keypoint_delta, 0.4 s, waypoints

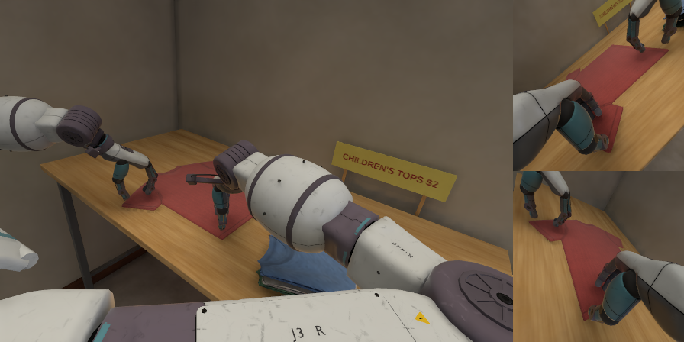R -57 470 641, -1 100 1, -17 -1 99, 45, tips 21 25 153, 30 91 155, 6 91 154. L -337 476 746, 0 100 -1, -76 -1 -65, 45, tips 21 -25 153, 30 -90 154, 6 -90 154. Base. Camera 1321, 4 44 90, 100 -9 0

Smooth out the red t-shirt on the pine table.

R500516500499500503500502494t500500500i500500500m500500500 L498516501505501503498501497t500500500i500501500m500500500 B500500500
